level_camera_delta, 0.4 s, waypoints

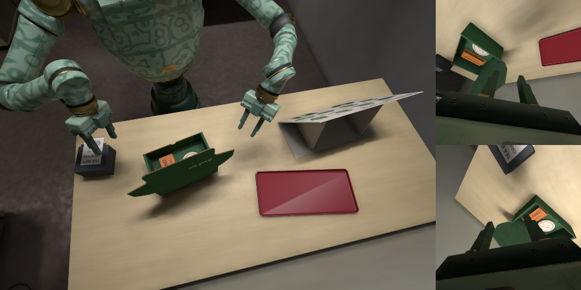R -337 590 249, 5 92 -38, 28 36 89, 64. L 114 625 318, -32 83 -46, 82 1 -57, 40. Base. Camera 853, 2 92 38, 100 -2 0

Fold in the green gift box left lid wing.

R631422501496461510500 L505474474496530507499 B500500500
